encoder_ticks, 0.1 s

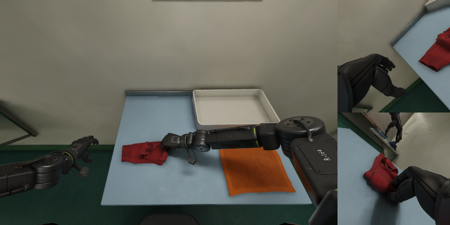R joints 63 30 -115 90 58 3 3, 430 18 18, 9 33 -94, 25 91 34, 6, tips 11 25 105, 18 44 106, 3 41 107, -11 41 103, -23 41 92. L joints 73 85 -123 131 -11 -42 98, 378 309 103, 17 -2 -98, -98 7 -17, 60, tips 13 -3 104, 18 -76 105, 3 -76 105, -11 -75 103, -22 -75 92. Torso joints 831. Base. Head 0 52. Camera 128 1 674, 62 0 -78, 0 -100 0
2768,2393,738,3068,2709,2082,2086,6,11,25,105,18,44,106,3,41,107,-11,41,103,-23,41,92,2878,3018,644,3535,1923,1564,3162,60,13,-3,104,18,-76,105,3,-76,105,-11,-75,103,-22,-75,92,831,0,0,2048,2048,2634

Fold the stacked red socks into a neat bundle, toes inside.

2767,2385,738,3060,2710,2082,2088,0,12,32,104,17,41,105,3,37,105,-11,38,102,-23,40,92,2879,3018,644,3534,1924,1565,3162,60,13,-3,104,18,-76,105,3,-75,105,-11,-76,103,-23,-78,90,830,0,0,2048,2046,2634
